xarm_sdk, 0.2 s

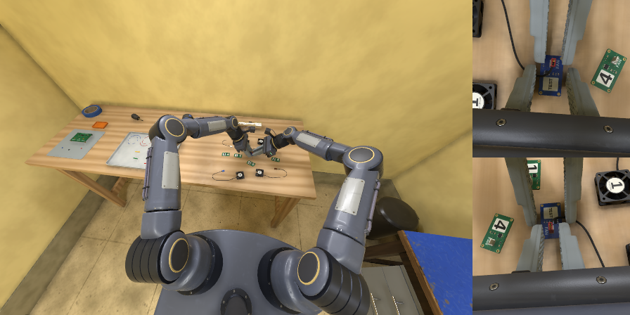R 606 -24 20, 1 72 -70, 100 -2 0, 16. L 607 7 15, -1 -50 -87, -100 2 0, 33. Camera 48 10 709, 59 8 -80, 13 -99 0
right.set_servo_cartesian([605.5, -23.9, 20.1, -179.8, -45.7, 88.8])
right.set_gripper_position(125)
left.set_servo_cartesian([606.7, 7.1, 15.4, 179.8, -30.0, -91.2])
left.set_gripper_position(253)

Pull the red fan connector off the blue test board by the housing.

right.set_servo_cartesian([605.6, -23.9, 20.2, -179.8, -45.7, 88.8])
left.set_servo_cartesian([606.6, 6.1, 14.6, 179.7, -30.2, -91.3])
left.set_gripper_position(0)
